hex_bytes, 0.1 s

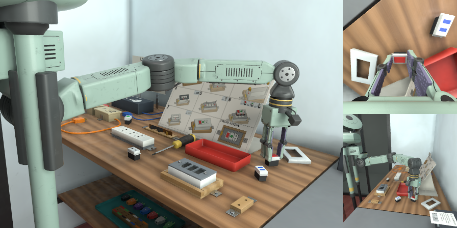R 328 342 842, 0 100 0, -96 0 -27, 35. Base. Camera 384, 1 27 96, 100 -4 0

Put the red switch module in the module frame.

8018077A58017FC7F1C11800800800
